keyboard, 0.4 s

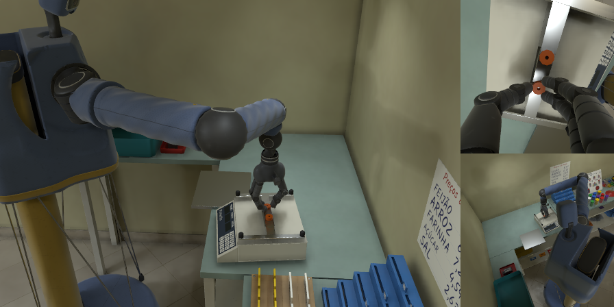R 127 920 1265, 0 100 0, -98 0 -21, 15, tips 0 -20 176, 15 17 177, -15 18 177. Base. Camera 1048, 0 49 87, 100 1 0

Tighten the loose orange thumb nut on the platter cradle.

> s2 i1 e41 x15
